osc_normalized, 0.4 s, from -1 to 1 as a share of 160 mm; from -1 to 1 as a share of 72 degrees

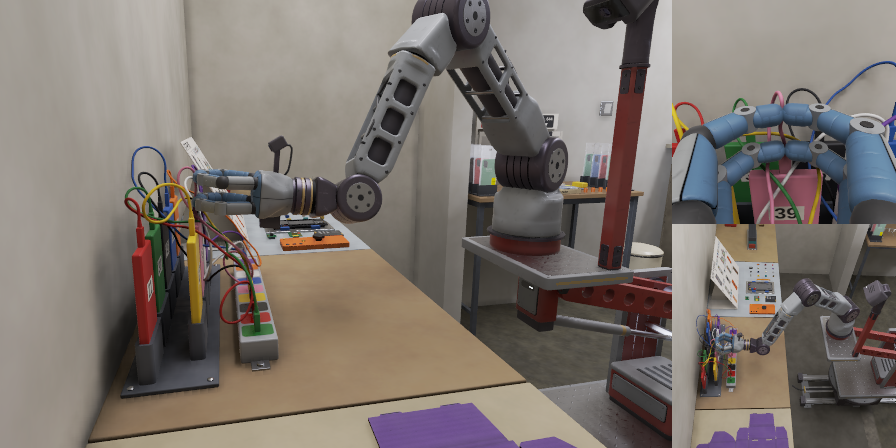R 1054 245 213, 99 -1 10, -1 -100 1, 0, tips 18 -7 131, 18 6 131, -18 8 131, -18 -7 131. Base. Camera 1008 977 310, -23 -95 -21, -97 23 0

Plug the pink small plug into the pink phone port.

[0.000, 0.000, -0.003, 0.000, 0.000, 0.000, 0.61, 0.000, -0.073, 0.007, 0.000, 0.093, 0.016, 0.000, 0.087, 0.018, 0.000, -0.086, 0.017, 0.000, 0.000, 0.000]
